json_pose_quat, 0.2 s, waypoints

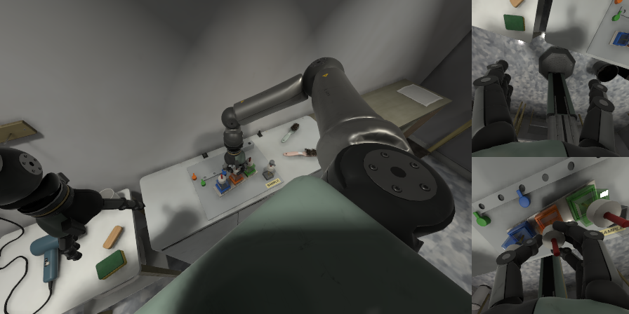R 451 -320 117, -2 -4 -100, -45 -89 4, 30, tips 0 -19 144, 23 13 144, 0 28 148, -23 7 142. L 391 125 381, 0 0 -100, 0 -100 0, 126, tips 0 76 145, 23 -74 147, 0 -74 147, -23 -74 147. Base. Head -39 53. Camera 113 -47 802, 46 -38 -80, -63 -78 0
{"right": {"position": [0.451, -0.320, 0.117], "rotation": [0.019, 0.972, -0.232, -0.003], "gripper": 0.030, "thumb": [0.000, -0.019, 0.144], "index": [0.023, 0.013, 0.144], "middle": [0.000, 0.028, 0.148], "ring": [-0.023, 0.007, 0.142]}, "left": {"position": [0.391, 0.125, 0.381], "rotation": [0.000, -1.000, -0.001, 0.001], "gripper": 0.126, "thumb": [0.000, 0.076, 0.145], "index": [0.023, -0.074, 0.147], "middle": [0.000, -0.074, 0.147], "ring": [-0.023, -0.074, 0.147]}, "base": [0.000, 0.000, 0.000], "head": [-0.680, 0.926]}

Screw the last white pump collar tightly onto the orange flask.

{"right": {"position": [0.449, -0.322, 0.112], "rotation": [0.019, 0.959, -0.283, -0.005], "gripper": 0.015, "thumb": [0.000, 0.008, 0.130], "index": [0.023, 0.004, 0.141], "middle": [0.000, -0.005, 0.136], "ring": [-0.023, 0.004, 0.141]}, "left": {"position": [0.391, 0.124, 0.381]}}
